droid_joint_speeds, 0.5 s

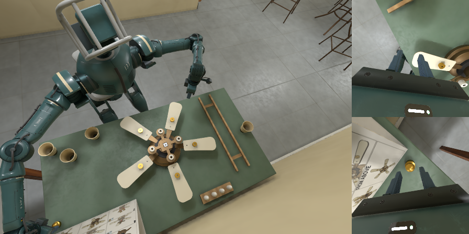R joints 97 65 -118 41 -72 78 31, 456 -647 67, 0 0 -100, -84 -54 0, 46. L joints 90 70 -74 119 98 -104 -95, 374 304 195, 0 0 -100, 57 -82 0, 40. Torso joints 325. Base. Camera 673 -197 1024, -25 36 -90, 66 74 11

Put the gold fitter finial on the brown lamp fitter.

[-0.28, -0.08, 0.05, -0.14, 0.13, -0.17, -0.07, 0.58, 0.00, 0.00, 0.00, 0.00, 0.00, 0.00, 0.00, 0.64, 0.000, 0.000, 0.000, 0.000]
